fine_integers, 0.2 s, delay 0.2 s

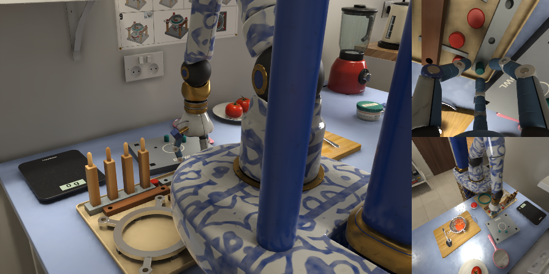R 396 -85 41, 0 0 -100, 98 -19 0, 34, tips 0 -25 146, 21 12 147, -22 12 147. Base. Camera -299 485 526, 69 -60 -42, -65 -76 1
39589,-8537,4050,-24246,-19925,-27,3373,0,-2508,14638,2122,1212,14656,-2184,1231,14670,0,0,0

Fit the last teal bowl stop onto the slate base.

39539,-8503,3712,-24256,-19937,-34,3259,0,-2457,14636,2026,1166,14654,-2035,1182,14673,-17,-10,-4
